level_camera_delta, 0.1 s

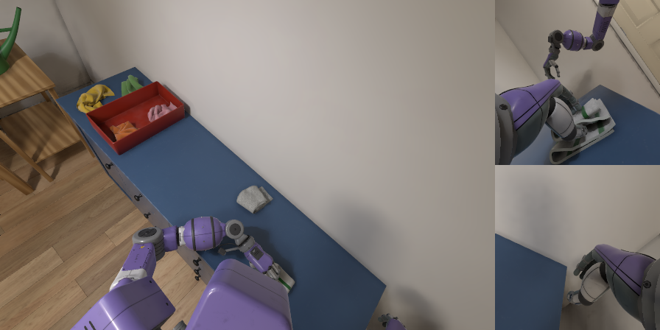R 525 799 -21, 17 98 12, 80 -20 57, 34, tips 15 22 125, 21 71 125, 4 72 125, -13 72 122. L 230 963 129, 45 79 -42, -58 61 54, 32, tips 15 -23 124, 21 -70 126, 4 -71 125, -13 -70 122. Base. Camera 1000, 14 83 53, 99 -16 0

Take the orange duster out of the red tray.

R500500500500500500499t500500500i500501500r500500500 L501497501500500500503t500501500i500499499m500499500r501498500 B500500500
